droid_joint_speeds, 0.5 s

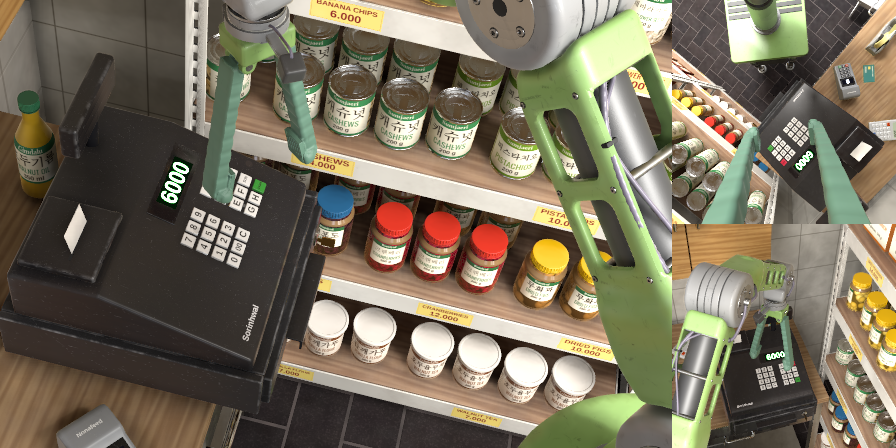R joints -8 41 85 -1 60 6, 666 78 1059, -11 -3 -99, -4 100 -2, 98. Torso joints 96. Camera -57 582 2110, 46 -40 -79, -54 -83 11

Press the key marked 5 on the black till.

[0.00, 0.00, 0.00, 0.00, 0.00, 0.00, 0.00, 0.000]
